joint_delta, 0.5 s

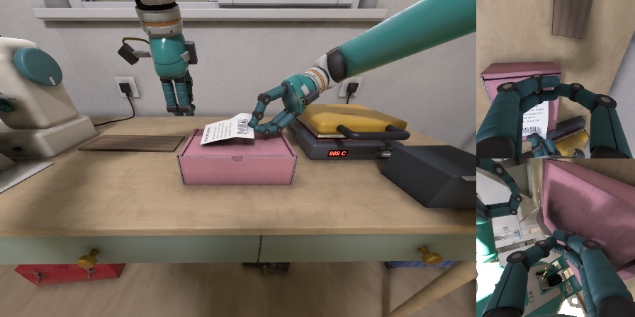R joints 97 45 -96 58 -13 73 -109, 529 -39 870, -38 80 -47, 20 -43 -88, 0, tips 0 -7 145, 12 4 147, -12 2 145. L joints 84 48 -54 105 -122 93 69, 563 116 893, 38 1 -93, 93 1 38, 0, tips 0 7 129, 12 -3 130, -12 -3 130. Torso joints 431. Base. Head 0 31. Camera 193 0 989, 85 0 -52, 0 -100 0

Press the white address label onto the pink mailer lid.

R500501500502500499500501t500498500i500501500m500500500 L514454484475483506519500t500499500i500500500m500500500 B500500500
